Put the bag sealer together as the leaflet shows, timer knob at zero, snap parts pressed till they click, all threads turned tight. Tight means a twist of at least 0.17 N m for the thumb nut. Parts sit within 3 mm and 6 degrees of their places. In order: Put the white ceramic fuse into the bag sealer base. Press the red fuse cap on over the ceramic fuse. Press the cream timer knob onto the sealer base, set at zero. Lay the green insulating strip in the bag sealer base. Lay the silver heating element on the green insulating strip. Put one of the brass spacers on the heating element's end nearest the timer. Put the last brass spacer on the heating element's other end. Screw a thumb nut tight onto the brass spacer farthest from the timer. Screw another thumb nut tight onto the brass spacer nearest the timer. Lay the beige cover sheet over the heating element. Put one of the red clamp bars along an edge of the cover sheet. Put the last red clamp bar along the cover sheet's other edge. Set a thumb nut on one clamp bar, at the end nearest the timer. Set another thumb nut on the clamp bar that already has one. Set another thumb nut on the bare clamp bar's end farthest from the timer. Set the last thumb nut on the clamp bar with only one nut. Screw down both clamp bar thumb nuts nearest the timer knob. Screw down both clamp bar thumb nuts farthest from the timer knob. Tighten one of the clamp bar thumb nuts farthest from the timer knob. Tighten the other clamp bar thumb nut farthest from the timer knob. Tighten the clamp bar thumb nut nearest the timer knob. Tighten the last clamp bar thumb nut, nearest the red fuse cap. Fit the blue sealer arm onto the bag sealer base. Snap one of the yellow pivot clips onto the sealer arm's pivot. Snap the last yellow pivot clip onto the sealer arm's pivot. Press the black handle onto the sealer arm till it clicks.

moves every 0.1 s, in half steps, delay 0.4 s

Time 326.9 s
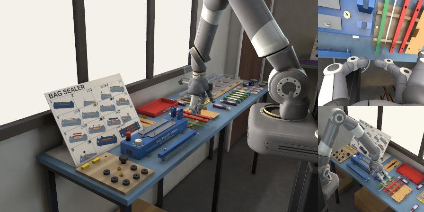C520 R553625584507599511549487586015t500480658i530625657m500518660r470623659e561483512

R507530507502502499500
R502530503
R500532500
R500532500501500502500
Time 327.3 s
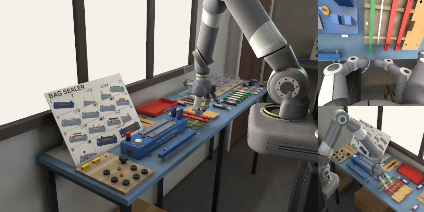C520 R557629588508599511555487583015t500480658i530625657m500518660r470622659e559485516

R500530500
R502524499
R500518500
R500508500
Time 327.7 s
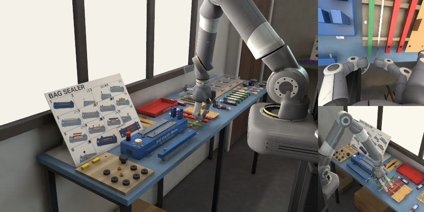C520 R558636589508599511555486582015t500480658i530625657m500518660r470622659e556489521

hold
hold
R500500500
hold
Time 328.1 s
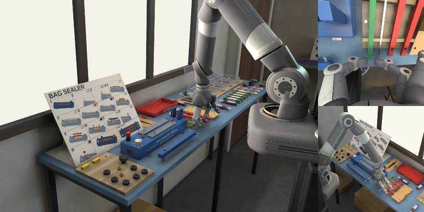C520 R558641589508599511555486582015t500480658i530625657m500518660r470622659e555492524

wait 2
R500512500
R500522500
R501526502
R500522500t500504500m500496500r500502498
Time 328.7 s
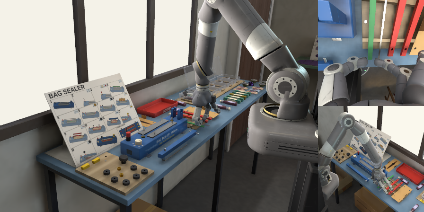C520 R558641589508599512555486582015t500480658i530625657m500518660r470622659e555492525

R500512500t500505500
Rm500495500
Rt500504500m500495500
Rt500501500m500499500
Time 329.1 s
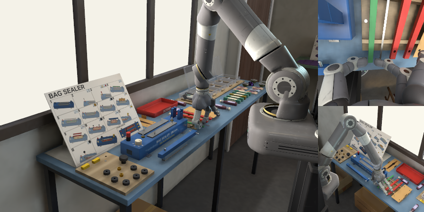C520 R558646589508599511555486582015t500480658i530625657m500518660r470622659e554494527

Rt500501499i500498502m500496498r500502498
Rt500504497i500493506m500492495r500499501
Rt500506496i500493506m500489493r500495504
Ri500492506r500492506
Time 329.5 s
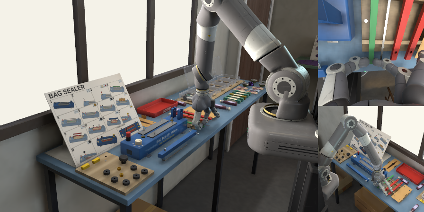C520 R558647589508599512555486582007t500484658i530625657m500514661r470621660e554495528

Rt500507496i500492506m500488494r500492506
R500490500i500492506r500492506
R500474500i500492505r500492505
R500454500i500492505r500495503
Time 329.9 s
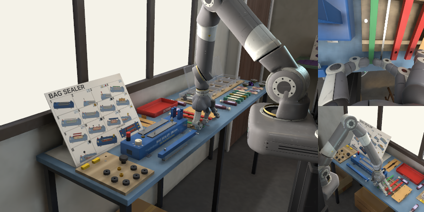C520 R558647589508599512555486582007t500484658i530618663m500514660r470616664e554495528

R500440500i500492505m500488493
R500448500i500492505r500496502
R500468500i500492504r500495503
R500486500
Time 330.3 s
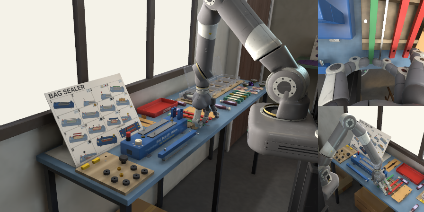C520 R558641589507599512555486582006t500484658i530607670m500513660r470606671e555491525

Ri500496502r500496502
Ri500497501
hold
R498496501i500498501r500497501
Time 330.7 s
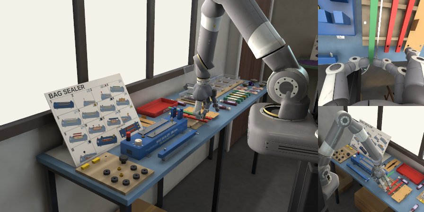C520 R558633589507599512555486582006t500484658i530599675m500513660r470603673e558487520

R498482501
R497464499500498500500
R488440496500486500500r500497501
R476428492498470501500
R453450485497446499500
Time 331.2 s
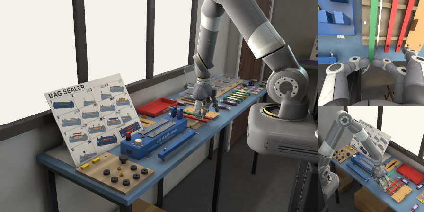C520 R558633589508599512555486582006t500484658i530595676m500513660r470599675e558487519

R433484481497426499500
R423504480496416500500
R422506478496414500500
R422504478496414500500
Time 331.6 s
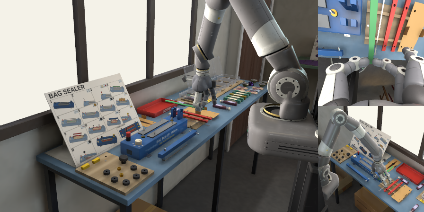C520 R554619588505599512540487590006t500484658i530595676m500513660r470595676e565480512

R424506477497416499500
R425506479497416499500
R428510479496420500500
R443526484497438499500e480522524
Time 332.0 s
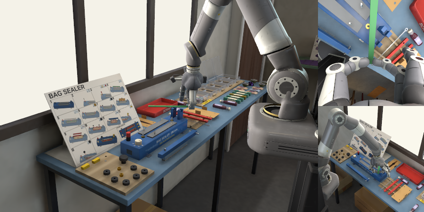C520 R539619584499599511486489598006t500484658i530595677m500513660r470594676e567479514

R463544490498458501500e473526524
R480546494498478501500e477522524
R494536499
R503520501
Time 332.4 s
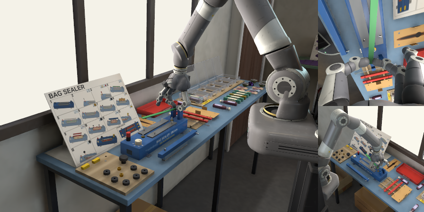C520 R521622578494600506425492566006t500484658i530595677m500513660r470594676e565483519

R503508501
hold
hold
hold
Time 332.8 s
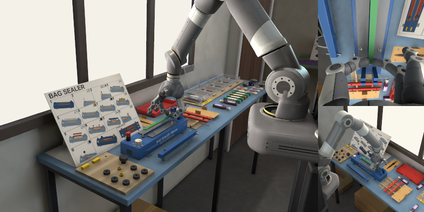C520 R517631577494600504416493554006t500484658i530595677m500513660r470594676e561487523

R499500498502500499500
R499500498503502498500
R499502498503502498500
R500504500505500497500
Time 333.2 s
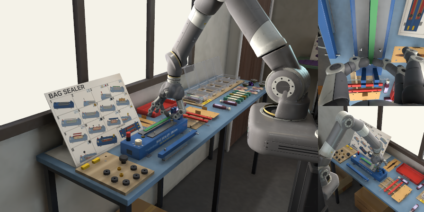C520 R517631577494600504417492555006t500484658i530595677m500513660r470594676e561487524

R500512500
R499518498
R500516500
R500510500
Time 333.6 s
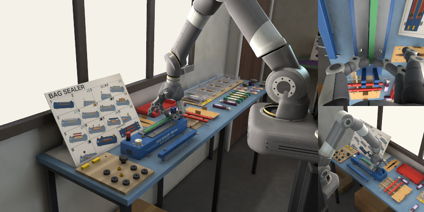C520 R517631577495600506417492555006t500484658i530595677m500513660r470594676e560487522

R499506498
hold
hold
hold
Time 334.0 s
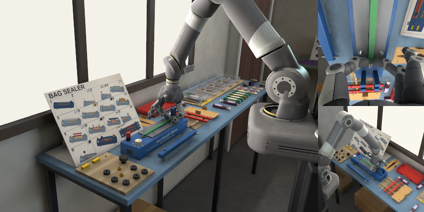C520 R517635577496600507417492555006t500484658i530595677m500513660r470594676e557489522

R501500497
hold
R502500499
hold
hold
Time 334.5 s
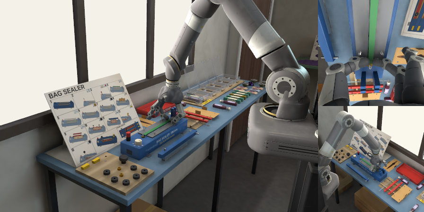C520 R517635577496600507417492555006t500484658i530595677m500513660r470594676e557489523

hold
R501500502
R501502502502500499500
R500502500503500498500
hold
R500502500502500499500
hold
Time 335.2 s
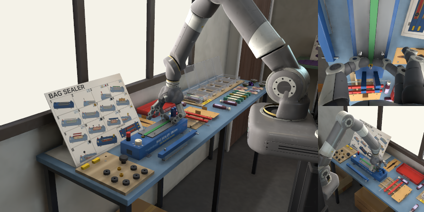C520 R517635577496600508417492555006t500484658i530595677m500513660r470594676e557489522

hold
Rt500505497m500491495
Rt500502499m500497498
Rt500499500m500501500
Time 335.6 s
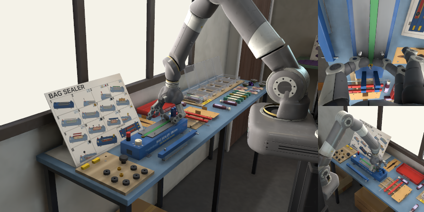C520 R517635577497600509417492555006t500484658i530595677m500513660r470594676e556489521

R500500500t500497500m500502500
R500488500t500496500m500504500
R504472500500498500500t500499500m500501500
R519458500500488500500t500498500i500512493m500502500r500513494
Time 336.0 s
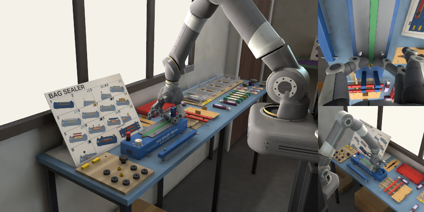C520 R517635577497600509417492555007t500484658i530595677m500514660r470594676e556489521

R537456503499476503500i500517491r500520489
R563480503499460503500i500520488r500519489
R585508503498446501500i500516489r500514490
R589520503497442502500i500513490r500511491
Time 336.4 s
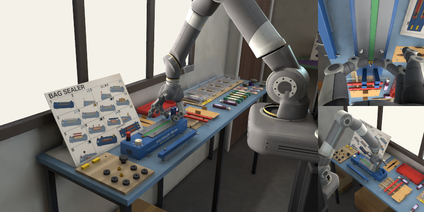C520 R518631577497600509416492553012t500481658i530595676m500516660r470595676e558488520

R588518504497444502500i500509493r500508493
R584518506498444501500r500506495
R576520511497440499500i500502498
R568522521496438500500
